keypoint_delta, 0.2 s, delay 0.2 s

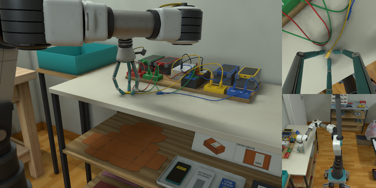R -59 391 1034, 3 100 4, -14 4 -99, 31, tips 0 -22 199, 19 11 199, -18 12 198. Base. Camera 403, 0 36 93, 100 0 0

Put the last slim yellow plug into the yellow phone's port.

R498506495504498502506502517t500506500i497498500m502497501
